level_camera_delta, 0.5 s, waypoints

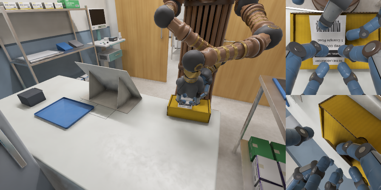R 249 436 739, -72 56 -40, 61 25 -75, 100, tips 0 -60 179, 18 4 181, 0 60 179, -22 1 180. L 228 426 653, 16 88 44, 88 -33 35, 31, tips 0 25 179, 25 0 179, 0 -25 179, -25 0 179. Base. Camera 549, -2 52 86, 100 4 0

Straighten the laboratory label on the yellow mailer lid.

R500502500499500500499t500501500i500500500m500500500r500500500 L496508510501500500499t500500500i500500500m500499500r500500500 B500500500
